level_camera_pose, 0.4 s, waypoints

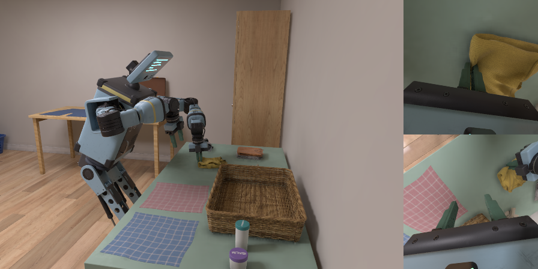R -115 413 1429, 18 96 22, 42 -27 87, 58. L -3 605 1658, 10 99 -2, 99 -10 -8, 5. Base. Camera 622, 0 25 97, 100 -1 0
R471603607518596522542473587058 L499651664510599498599490492005 B500500500

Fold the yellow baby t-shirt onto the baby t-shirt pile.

L500646665516599497598484493000
